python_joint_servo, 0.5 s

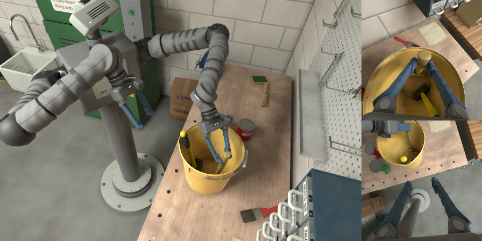R joints 108 27 -68 115 -126 120 21, 447 -15 392, 38 22 -90, 49 -87 0, 58. L joints -61 142 61 101 -123 64 48, 689 182 263, 65 -6 -76, -9 -100 0, 28. Camera 997 -255 1045, -53 39 -75, 58 81 1
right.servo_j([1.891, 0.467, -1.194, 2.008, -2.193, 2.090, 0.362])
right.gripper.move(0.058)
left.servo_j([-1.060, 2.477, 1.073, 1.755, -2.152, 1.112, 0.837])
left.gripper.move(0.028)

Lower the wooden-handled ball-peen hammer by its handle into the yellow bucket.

right.servo_j([1.891, 0.467, -1.193, 2.009, -2.192, 2.090, 0.363])
left.servo_j([-1.073, 2.480, 1.057, 1.761, -2.171, 1.095, 0.864])
left.gripper.move(0.019)
